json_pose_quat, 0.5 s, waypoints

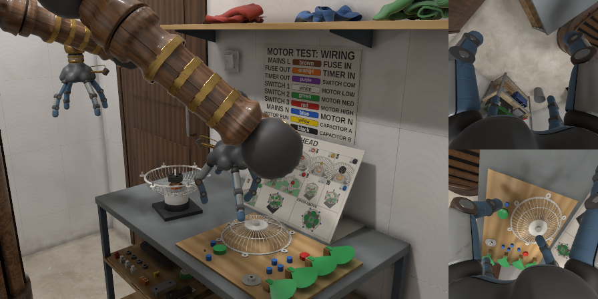R 548 -204 150, 2 10 -99, 79 -61 -4, 107, tips 0 -69 179, 146 0 157, 0 57 179, -146 0 157. L 561 560 324, 0 0 -100, 0 -100 0, 195, tips 0 110 179, 110 0 179, 0 -110 179, -110 0 179. Base. Camera -330 -930 634, 73 62 -28, 64 -77 -1
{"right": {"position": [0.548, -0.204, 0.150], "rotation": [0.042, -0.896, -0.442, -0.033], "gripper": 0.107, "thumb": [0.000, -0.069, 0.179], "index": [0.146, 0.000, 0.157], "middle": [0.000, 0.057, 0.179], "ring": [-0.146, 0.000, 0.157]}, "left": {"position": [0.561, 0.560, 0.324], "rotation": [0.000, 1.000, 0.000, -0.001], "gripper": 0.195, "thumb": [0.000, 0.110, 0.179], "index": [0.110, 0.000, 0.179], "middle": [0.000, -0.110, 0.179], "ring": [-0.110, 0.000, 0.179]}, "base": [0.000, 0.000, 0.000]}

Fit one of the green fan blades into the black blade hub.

{"right": {"position": [0.519, -0.337, 0.104], "rotation": [0.053, -0.832, -0.549, -0.049], "gripper": 0.063, "thumb": [0.000, -0.045, 0.177], "index": [0.146, 0.000, 0.158], "middle": [0.000, 0.034, 0.165]}, "left": {"position": [0.561, 0.560, 0.325]}}
